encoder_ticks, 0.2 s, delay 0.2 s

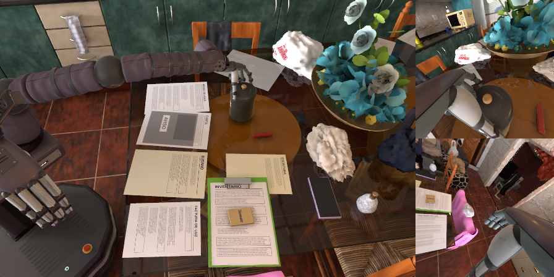R joints -33 20 14 99 -53 59 66, 562 49 417, 0 0 -100, 100 0 0, 114, tips 15 -24 137, 21 109 141, 4 109 141, -13 110 136, -28 111 118. L joints 29 61 -60 41 45 34 31, 555 854 136, 41 -2 -91, -3 -100 0, 73, tips 15 19 139, 15 -102 141, 7 -35 74, -9 -33 65, -22 -33 58. Torso joints 518. Camera 1023 10 968, -39 51 -77, 79 61 0
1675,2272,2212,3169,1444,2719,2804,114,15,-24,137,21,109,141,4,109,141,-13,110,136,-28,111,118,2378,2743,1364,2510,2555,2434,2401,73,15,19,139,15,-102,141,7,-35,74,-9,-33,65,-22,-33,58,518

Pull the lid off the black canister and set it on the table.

1675,2272,2212,3170,1444,2719,2804,114,15,-24,137,21,109,141,4,109,141,-13,110,136,-28,111,118,2372,2732,1359,2510,2547,2445,2405,58,15,-19,145,17,-60,137,7,-36,68,-9,-34,60,-22,-34,54,518
